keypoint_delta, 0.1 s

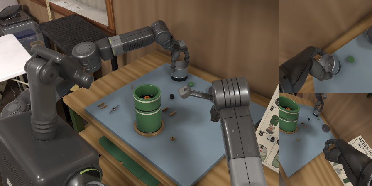R 189 561 586, -1 100 0, 34 1 94, 0, tips 33 78 95, 29 110 122, 5 40 64, -10 38 59, -22 37 54. L 140 665 1109, 0 100 0, -74 0 -67, 70, tips 16 -7 125, 23 -92 128, 6 -92 125, -10 -40 61, -21 -40 55. Base. Camera 745, -4 59 81, 100 6 0

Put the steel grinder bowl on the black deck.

R500500500t500500500i500500500m500500500r500499500l500500500 L500500500511500510489499490t501466494i499509501m500524496r500500497l500500498 B500500500
